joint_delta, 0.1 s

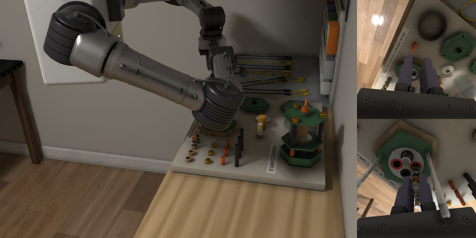R joints 63 9 -89 100 63 -92 40, 402 65 115, 0 0 -100, 77 -64 0, 13. L joints 74 60 -90 130 75 -85 -13, 380 245 194, 0 0 -100, 99 10 0, 17. Torso joints 533. Base. Camera 339 -1117 728, -6 87 -48, 100 4 -6

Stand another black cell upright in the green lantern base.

R496501498499495503503487 B500500500
